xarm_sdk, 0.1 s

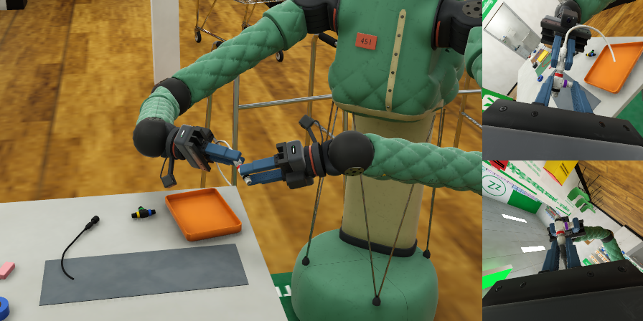R 934 -69 205, 4 100 0, -62 2 -79, 14. L 948 -32 183, 32 -90 -30, -62 4 -78, 35. Camera 2025 480 785, -81 -40 -43, -45 89 1
right.set_servo_cartesian([934.2, -69.3, 205.2, -90.2, 38.1, -2.4])
right.set_gripper_position(108)
left.set_servo_cartesian([948.3, -32.1, 183.0, -110.9, -32.8, -148.8])
left.set_gripper_position(269)

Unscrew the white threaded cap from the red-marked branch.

right.set_servo_cartesian([933.9, -67.8, 205.2, -98.7, 28.8, -1.6])
right.set_gripper_position(0)
left.set_servo_cartesian([948.7, -31.9, 183.6, -110.9, -32.9, -148.7])
left.set_gripper_position(2)
